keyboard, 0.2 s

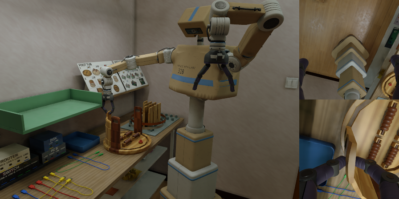R -296 485 1555, 2 100 0, 98 -2 -22, 7, tips 0 -11 144, 0 13 145. L 261 155 867, 0 100 0, -99 0 12, 126, tips 0 75 146, 0 -74 147. Base. Camera 716, 1 24 97, 100 -2 0

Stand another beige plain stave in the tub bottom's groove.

R> f8 s1 x7
